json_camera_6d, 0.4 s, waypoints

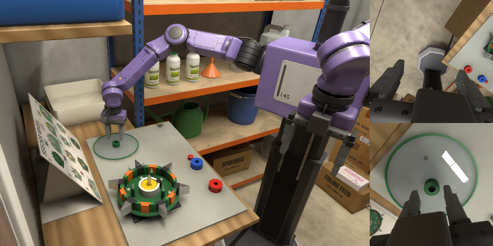R -300 57 1229, -7 85 52, 100 8 0, 44. L 258 70 589, -7 85 52, -79 -36 49, 94. Base. Camera 770, 7 -85 -52
{"right": {"position": [-0.300, 0.057, 1.229], "rotation": [0.038, -0.518, 0.855, 0.997, 0.076, 0.001], "gripper": 0.044}, "left": {"position": [0.258, 0.070, 0.589], "rotation": [-0.607, 0.378, -0.699, -0.792, -0.363, 0.492], "gripper": 0.094}, "base": [0.000, 0.000, 0.000]}

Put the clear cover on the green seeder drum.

{"right": {"position": [-0.302, 0.086, 1.246], "rotation": [0.038, -0.518, 0.855, 0.997, 0.076, 0.001], "gripper": 0.044}, "left": {"position": [0.258, 0.070, 0.589], "rotation": [-0.607, 0.378, -0.699, -0.792, -0.363, 0.492], "gripper": 0.094}, "base": [0.000, 0.000, 0.000]}
